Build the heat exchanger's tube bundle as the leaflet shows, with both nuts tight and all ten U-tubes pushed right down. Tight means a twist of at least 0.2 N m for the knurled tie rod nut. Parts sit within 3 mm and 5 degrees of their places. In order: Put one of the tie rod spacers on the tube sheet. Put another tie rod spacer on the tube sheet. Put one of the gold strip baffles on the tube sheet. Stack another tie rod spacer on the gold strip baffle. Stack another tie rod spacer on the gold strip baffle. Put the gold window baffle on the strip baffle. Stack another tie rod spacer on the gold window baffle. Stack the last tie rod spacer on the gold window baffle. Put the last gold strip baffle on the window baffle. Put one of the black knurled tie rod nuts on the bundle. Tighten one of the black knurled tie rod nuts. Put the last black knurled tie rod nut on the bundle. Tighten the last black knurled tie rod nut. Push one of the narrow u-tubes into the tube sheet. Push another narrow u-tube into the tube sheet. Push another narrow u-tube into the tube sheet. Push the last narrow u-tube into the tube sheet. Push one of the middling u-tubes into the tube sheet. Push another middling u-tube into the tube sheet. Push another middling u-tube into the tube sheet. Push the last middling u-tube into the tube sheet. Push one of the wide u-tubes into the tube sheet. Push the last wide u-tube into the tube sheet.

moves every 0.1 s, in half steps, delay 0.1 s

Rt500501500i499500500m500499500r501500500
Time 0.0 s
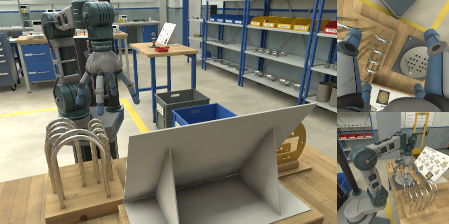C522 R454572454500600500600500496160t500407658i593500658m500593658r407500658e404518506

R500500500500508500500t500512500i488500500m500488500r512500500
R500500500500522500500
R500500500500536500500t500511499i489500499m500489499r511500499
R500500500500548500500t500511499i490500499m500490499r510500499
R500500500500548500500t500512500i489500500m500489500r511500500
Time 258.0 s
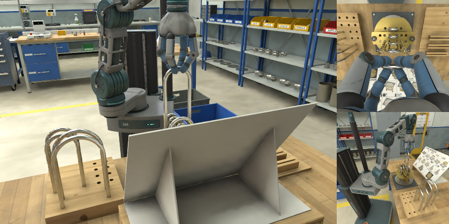C522 R510546451500600500591500458016t500483656i517500656m500518657r482500657e459507493

R500506500i474499484m499473483r528499482
R500506500i474499484m498473483r528499482
R500506500i474499484m498473483r528499482
R500504500i474499484m498473483r528499482
Ri474499484m498473483r528499482
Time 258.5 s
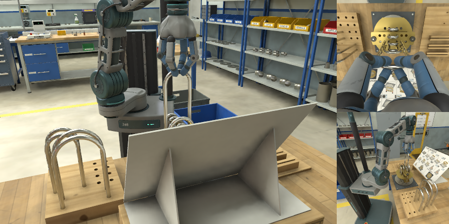C522 R510548451500600501591500458016t500483656i517500656m500518657r482500657e458507494

Ri474499484m498473483r528499482
Ri474499484m498473483r528499482
Ri474499484m498473483r528499482
R499502501t500515492i475499485m498474484r527499483
R499516501t500513494i478499487m498477486r524499486
R499534501t500512494i480499488m498479487r522499487
R498552504t500511495i481499490m498480489r521499488
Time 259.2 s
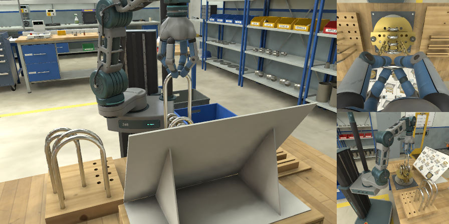C522 R510551451500600500591500458016t500483656i517500656m500518657r482500657e457507495

R501566507i482498490m498481489r520499489
R501568507t500510495i482498490m498482489r519498489
R501566504i483498490m498482490r519498489
R500568503499500499500i483498491m498482491r519498490
R500572500t500510496i483498491m498483491r518498490
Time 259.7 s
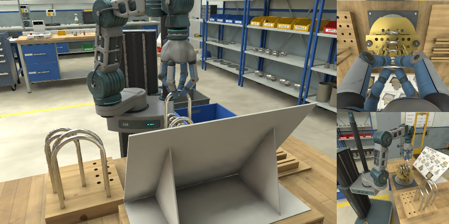C522 R510568452499600500591501458017t500482657i518500656m500518657r482500657e454507496

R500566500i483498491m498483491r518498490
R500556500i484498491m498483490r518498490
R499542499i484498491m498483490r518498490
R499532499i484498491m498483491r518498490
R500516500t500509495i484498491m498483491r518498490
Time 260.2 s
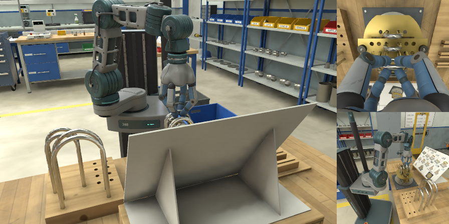C522 R510584452500600500591500458017t500482657i518500656m500518657r482500657e454508496

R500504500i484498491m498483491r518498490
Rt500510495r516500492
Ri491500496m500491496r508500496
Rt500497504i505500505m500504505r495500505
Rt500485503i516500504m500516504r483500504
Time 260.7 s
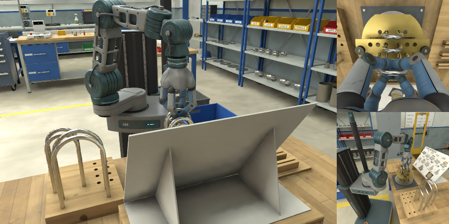C522 R510585452500600500591500458004t500488654i510500653m500511654r490500653e454508496

Rt500486502i515500503
Ri513500501r487500501
R500500500m500507501r492500501
Ri502500500r493500501
Ri499500500m500505501r494500502
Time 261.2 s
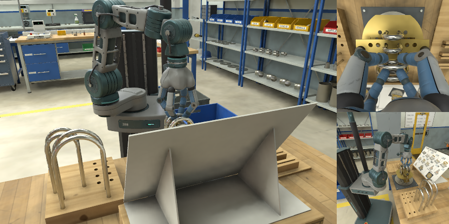C522 R510585452500600500591500458033t500473657i528500657m500525657r475500656e454508496

Rr494500502
Rr494500502
Rm500504501r494500502
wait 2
R502478496t500496500i504500500m500509501r489500502
R502454496m500510501r488500502
R502440496r489500502
R500438500m500499500r499500500
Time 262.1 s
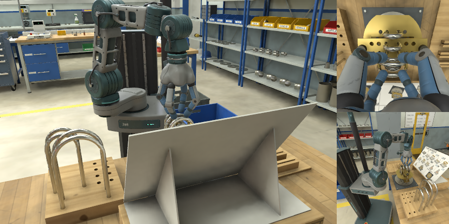C522 R510580452500600500591500458043t500470657i529500657m500533658r467500658e454508496

R501436501m500496499r505500499
R500438500m500496500r506500499
R500444500
R500450500
R500470500m500499500
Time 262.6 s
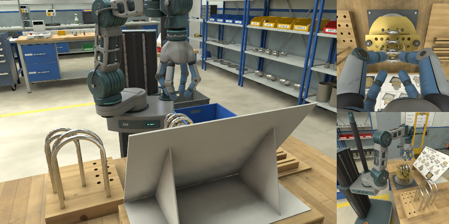C522 R510563452500600500591500458043t500469657i530500657m500531658r468500658e454507497

Rr501500500
R500500500
hold
hold
R473496495
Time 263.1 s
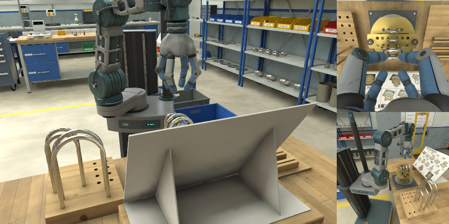C522 R510560452500600500591500458042t500469657i530500657m500531658r469500658e455507496

R444492492
R411486486
R393482484
R383482482
R379480484
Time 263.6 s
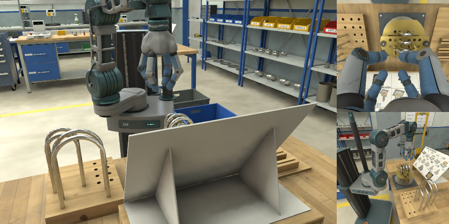C522 R494558449500600500591499458042t500469657i530500657m500531658r469500658e445506501

R378480482
R378480482
R378482482
R379484481
R379492478
